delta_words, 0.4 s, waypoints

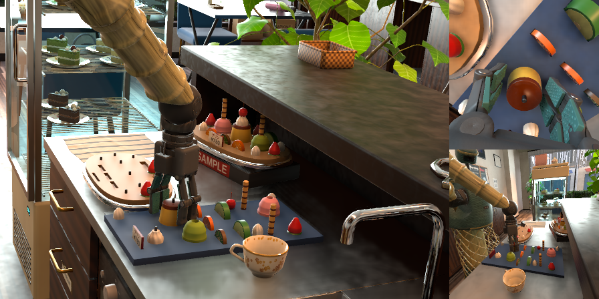R -59 618 1439, 0 100 0, 78 0 -63, 65. Base. Camera 657, 2 31 95, 100 -8 0

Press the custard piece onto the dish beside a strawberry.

R right 0 tipaway 0 close 26 B500500500
